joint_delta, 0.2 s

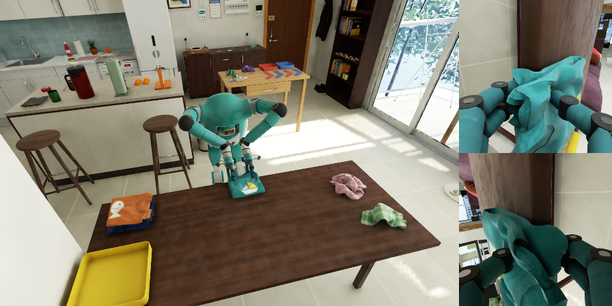R joints 139 43 -123 122 29 -75 -47, 587 -60 2, 85 3 -53, -53 -1 -85, 30, tips 0 -24 146, 12 23 147, -12 24 148. L joints 139 44 -123 123 -152 75 133, 585 62 3, 84 -3 -53, 53 0 85, 27, tips 0 24 146, 12 -21 147, -12 -20 147. Torso joints 310. Base. Camera 1640 -256 959, -81 14 -58, 20 98 -5

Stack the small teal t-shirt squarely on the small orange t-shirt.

R499500500495497501500482t500506500i500496500m500497499 L499500500496498498499482t500495500i500506499m500505500 B500500500
